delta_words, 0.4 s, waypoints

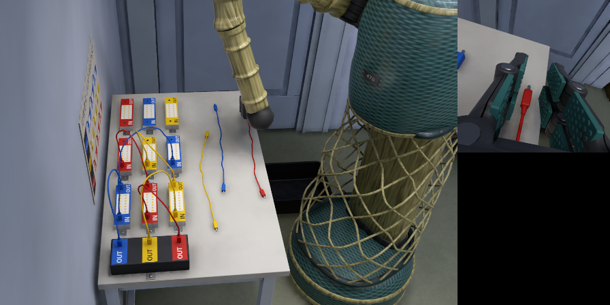R 119 1163 1530, -13 45 88, 99 1 14, 26. Camera 1219, 3 68 74, 100 -4 0

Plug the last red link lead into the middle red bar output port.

R down 23 near 1 tipaway 2 cw 2
